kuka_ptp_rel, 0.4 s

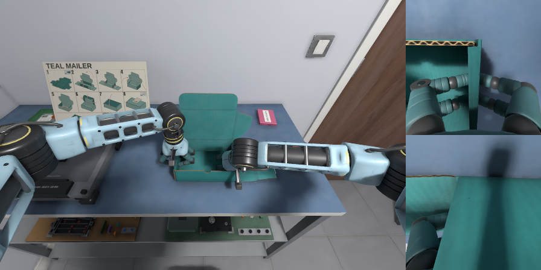R joints 78 39 -99 111 -133 72 170, 503 -105 853, 48 2 -88, -4 100 0, 0, tips 18 -8 104, 19 5 103, -19 5 103, -19 -9 106. L joints 85 27 -97 87 -94 80 150, 497 89 866, 0 0 -100, 0 100 0, 3, tips 19 11 106, 19 -9 106, -19 -9 106, -19 10 106. Torso joints 677. Base. Head 0 45. Camera 129 -1 1380, 71 0 -70, 0 -100 0

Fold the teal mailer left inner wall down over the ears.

R: PTP_REL {A1 0.96, A2 1.87, A3 0.72, A4 2.45, A5 0.96, A6 1.05, A7 -0.44}
R: GRIP(5.0)
R: SET_thumb({thumb_x -0.1, thumb_y -12.1, thumb_z 6.6})
R: SET_index({index_x 0.0, index_y 16.4, index_z 10.3})
R: SET_middle({middle_x 0.0, middle_y 16.3, middle_z 10.6})
R: SET_ring({ring_x 0.0, ring_y -21.5, ring_z 16.4})
L: PTP_REL {A1 0.07, A2 0.06, A3 -0.01, A4 0.35, A5 -0.08, A6 0.04, A7 0.30}
L: GRIP(0.5)
L: SET_thumb({thumb_x 0.0, thumb_y -1.6, thumb_z -1.3})
L: SET_index({index_x 0.0, index_y 3.4, index_z -3.2})
L: SET_middle({middle_x 0.0, middle_y 3.4, middle_z -3.2})
L: SET_ring({ring_x 0.0, ring_y -3.2, ring_z -3.4})
